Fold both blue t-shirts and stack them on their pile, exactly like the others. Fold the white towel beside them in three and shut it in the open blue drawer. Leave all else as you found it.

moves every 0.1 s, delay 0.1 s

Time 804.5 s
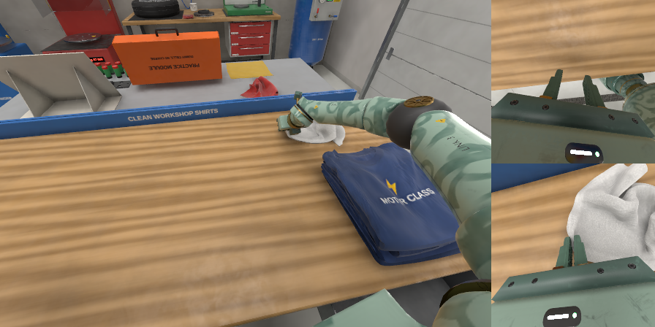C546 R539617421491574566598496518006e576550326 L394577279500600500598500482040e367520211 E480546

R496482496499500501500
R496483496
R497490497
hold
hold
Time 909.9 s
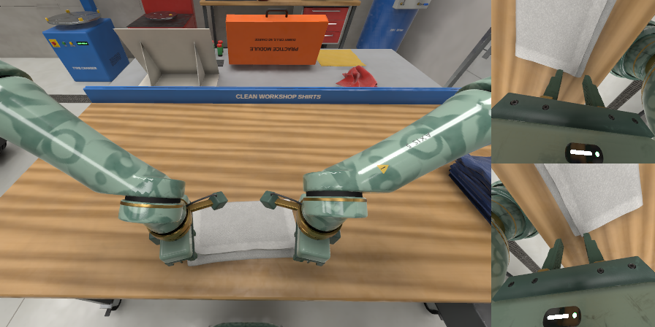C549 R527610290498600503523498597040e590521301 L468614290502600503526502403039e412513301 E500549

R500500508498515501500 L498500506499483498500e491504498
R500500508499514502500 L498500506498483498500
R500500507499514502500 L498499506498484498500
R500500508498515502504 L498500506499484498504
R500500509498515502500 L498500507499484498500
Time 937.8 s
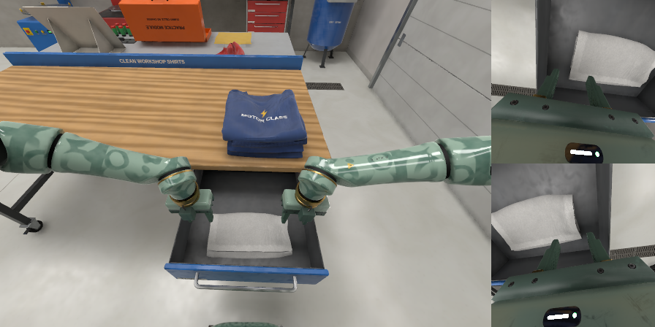C549 R535635318490600501599510498052e601548296 L464638317509600500599491496052e401543299 E500549

R522475493499498506500 L477475494500504495500e470482479
R522475493499499506500 L477475495500504495500e469483476
R520477494500499505500 L478478495500503495500e473489476
R512486496 L487486496500502497500e483493484
R504495498 L496495498
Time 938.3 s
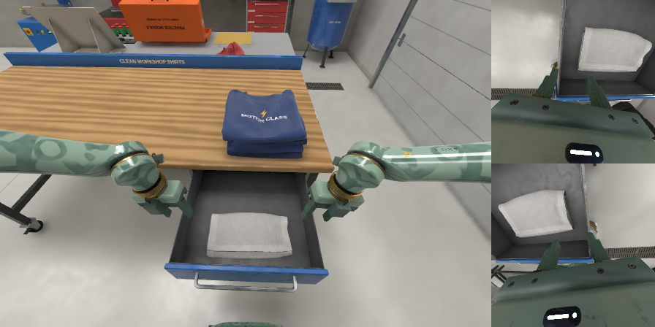C549 R548621314480598501598520501052e618540283 L451624314520598499597480489055e383534286 E500549

hold
hold
L511506501500499502495
L522513502500497504488
L528516502500497505500
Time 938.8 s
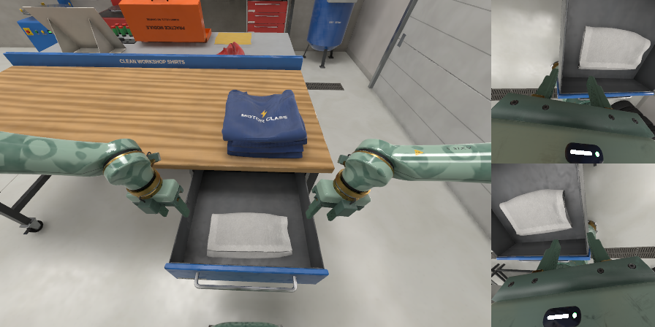C549 R548621314480598500598520501052e618540283 L454626315519598499598482490043e388536291 E500549

L529515502500497505494
L528515502500497505500
L527515502500497505493
L527515502500497505500
L526515501500497505497
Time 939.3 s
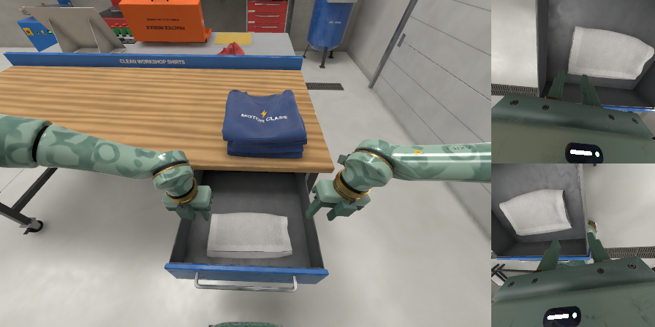C549 R548621314480598500598520501052e618540283 L467634316510600499599490495030e402541301 E500549

L520518501501498504500e529511511
L512521501501499502496e522512507
L508522500500500502500
L508522500500500502497
L509522501501500502500
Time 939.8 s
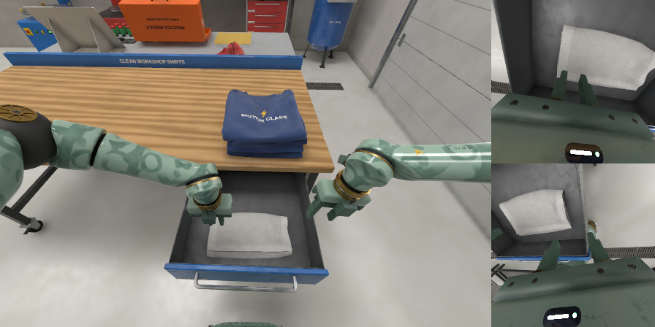C549 R548621314480598500598520501052e618540282 L477644316503600500600497498023e417547306 E500549

L508523500501500502500
L505525500
L502527500500500500500
L500528500
L500527500
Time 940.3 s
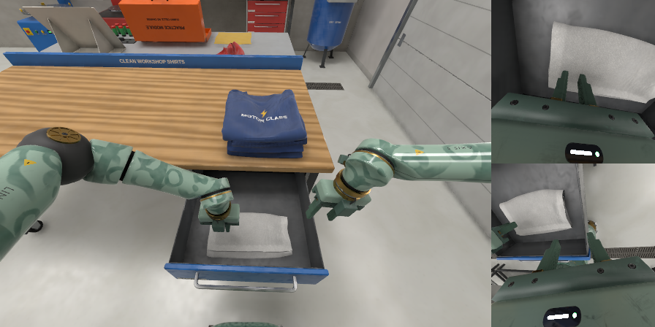C549 R548621314480598500598520501052e618540283 L480658316500600500600500498020e424557306 E500549

L500516500
L499505500
hold
hold
hold
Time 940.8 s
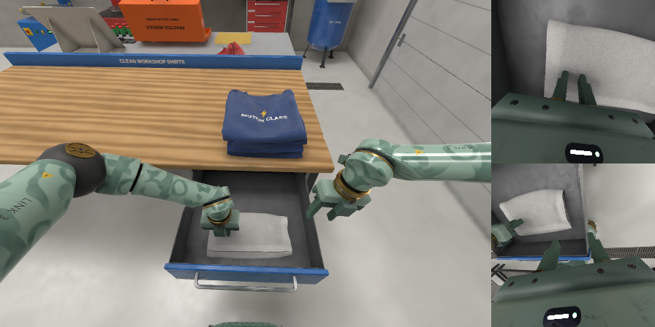C549 R548621314480598500598520501052e618540283 L480665316500600500600500498020e426563304 E500549

hold
L500500500
L500501500
L500502499
hold
L500501500
hold
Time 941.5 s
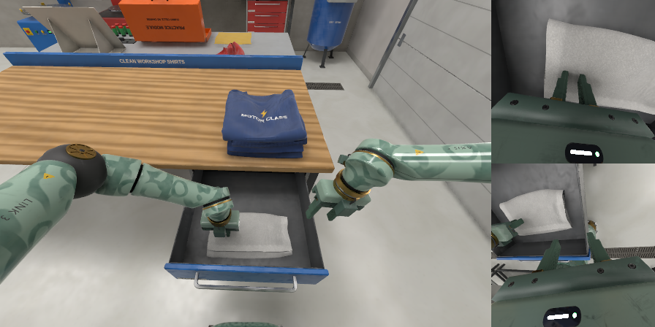C549 R548621314480598500598520501052e618540283 L480666316500600500600500498020e426563304 E500549

hold
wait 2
L500501499
hold
L500501500
L500501500
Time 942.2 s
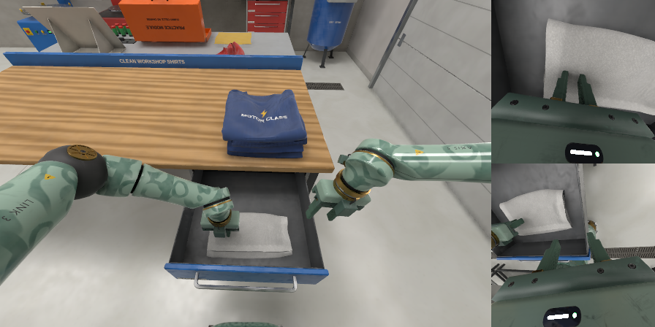C549 R548621314480598500598520501052e618540283 L480667316500600500600500498020e426564304 E500549

L500502499
hold
hold
hold
L498500500
L495501500
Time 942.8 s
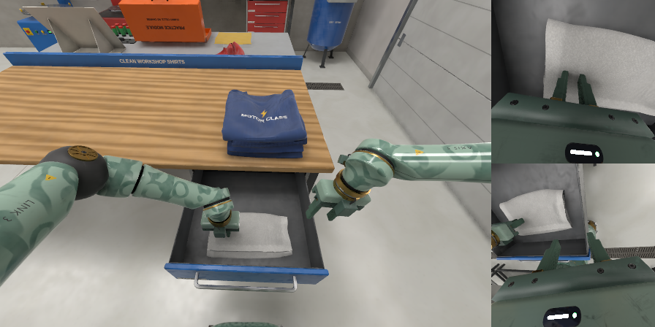C549 R548621314480598500598520501052e618540283 L480667316500600500600500498020e427564304 E500549

L493501500
L492501499
L492501500
L492501500
L491501500
